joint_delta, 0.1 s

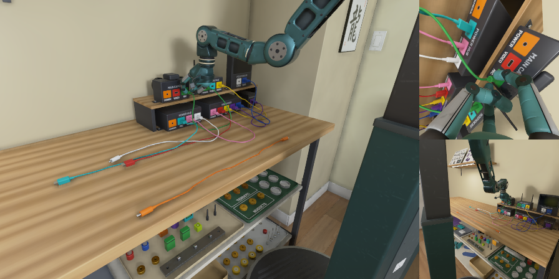R joints -31 28 77 -1 -102 16, 576 260 147, 67 17 -72, 69 18 70, 27, tips 0 29 106, 16 9 152, -16 9 153. Torso joints 816. Base. Camera -311 623 370, 81 -41 -42, -45 -89 1

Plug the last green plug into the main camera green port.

R496480523498503498499t500500500i500500499m500500500 B500500500
